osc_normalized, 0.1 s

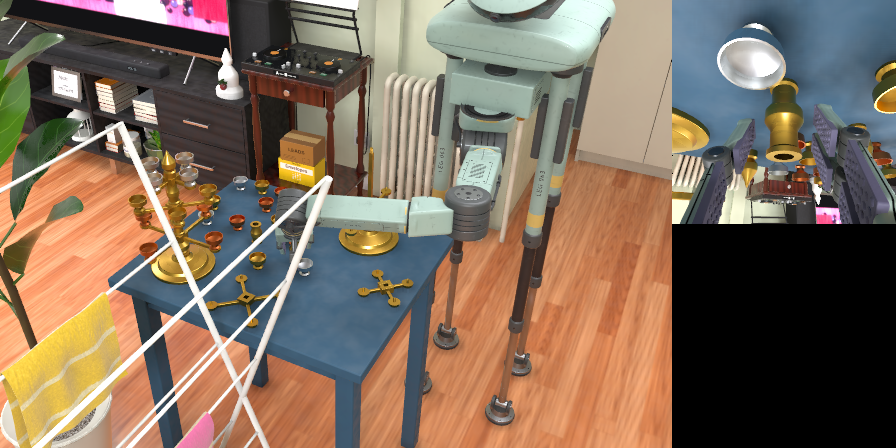R 595 -331 58, -52 -31 -80, 51 -86 0, 49. Base. Camera 1770 406 1044, -73 -39 -56, -47 88 0

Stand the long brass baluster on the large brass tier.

[-0.009, -0.005, -0.027, 0.003, -0.005, 0.000, 0.19, 0.000, 0.000, 0.000]
